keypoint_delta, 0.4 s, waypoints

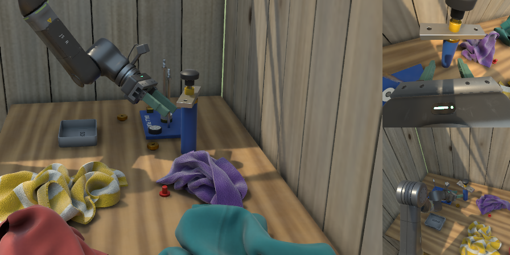R -52 468 1312, 78 54 -32, -26 -19 -95, 56. Base. Camera 575, 1 37 93, 100 -2 0

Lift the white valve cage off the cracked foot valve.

R483493530453550492520495523 B500500500
